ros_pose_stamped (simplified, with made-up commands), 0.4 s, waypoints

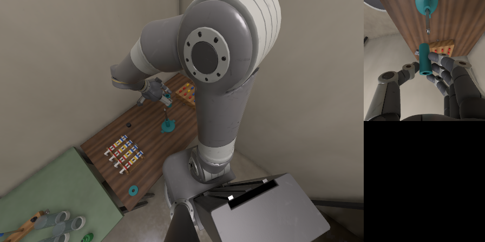R 464 45 340, 16 -55 -82, 97 24 3, 26, tips 0 -23 175, 30 18 177, 0 27 179, -30 18 177. Base. Camera 2 133 869, 47 -18 -86, -36 -93 0
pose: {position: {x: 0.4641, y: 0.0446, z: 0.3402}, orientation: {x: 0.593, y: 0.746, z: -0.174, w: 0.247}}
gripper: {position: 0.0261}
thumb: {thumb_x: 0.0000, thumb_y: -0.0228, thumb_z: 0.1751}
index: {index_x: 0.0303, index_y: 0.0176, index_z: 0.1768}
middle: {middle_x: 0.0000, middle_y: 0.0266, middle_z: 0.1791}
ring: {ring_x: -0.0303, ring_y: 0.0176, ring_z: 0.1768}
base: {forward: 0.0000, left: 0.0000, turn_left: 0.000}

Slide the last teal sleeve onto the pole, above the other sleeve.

pose: {position: {x: 0.4661, y: 0.0767, z: 0.3309}, orientation: {x: 0.593, y: 0.748, z: -0.175, w: 0.243}}
gripper: {position: 0.0111}
thumb: {thumb_x: 0.0000, thumb_y: -0.0160, thumb_z: 0.1731}
index: {index_x: 0.0303, index_y: 0.0183, index_z: 0.1769}
middle: {middle_x: 0.0000, middle_y: 0.0147, middle_z: 0.1759}
ring: {ring_x: -0.0303, ring_y: 0.0183, ring_z: 0.1769}
base: {forward: 0.0006, left: 0.0000, turn_left: 0.000}
